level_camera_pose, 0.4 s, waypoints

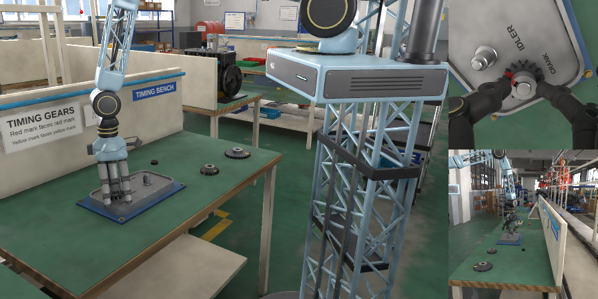R -349 525 1040, 0 100 0, 41 0 -91, 29, tips 0 -27 175, 30 99 175, 0 26 177, -30 99 175. Camera 1416, 1 35 94, 100 -2 0
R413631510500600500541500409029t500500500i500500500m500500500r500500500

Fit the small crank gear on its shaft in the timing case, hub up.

R413631510500600500541500409032t500498499m500502500
